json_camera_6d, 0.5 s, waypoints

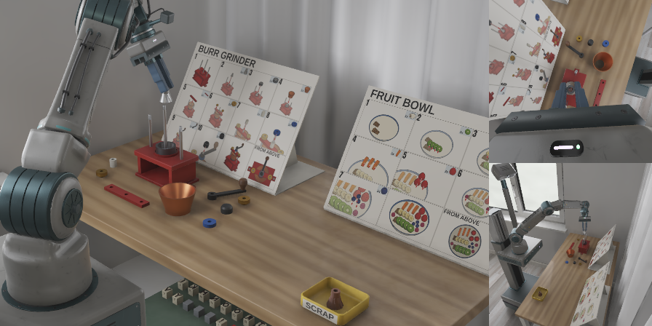R -186 -183 1878, 40 89 23, -37 38 -85, 16. Camera 858, 1 -91 -41
{"arm": {"position": [-0.186, -0.183, 1.878], "rotation": [0.839, -0.256, -0.479, -0.367, 0.383, -0.848], "gripper": 0.016}}

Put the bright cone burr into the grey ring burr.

{"arm": {"position": [-0.191, -0.185, 1.884], "rotation": [0.844, -0.258, -0.471, -0.355, 0.390, -0.850], "gripper": 0.009}}
